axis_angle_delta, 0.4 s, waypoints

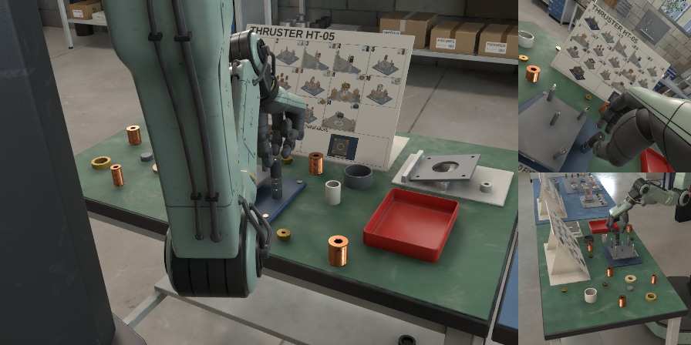R 488 285 112, 2 3 -100, 98 20 2, 24, tips 19 34 149, 31 77 150, 8 79 150, -13 51 69. Base. Camera -177 -348 565, 62 63 -47, 69 -72 -5

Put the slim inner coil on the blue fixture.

position: 0.0 0.0 2.9; rotation: -0.51 0.82 0.25 0.2; gripper: 4.4; thumb: 0.0 -1.0 0.0; index: 0.0 1.1 0.0; middle: 0.0 0.9 0.0; ring: 0.0 -0.2 0.9
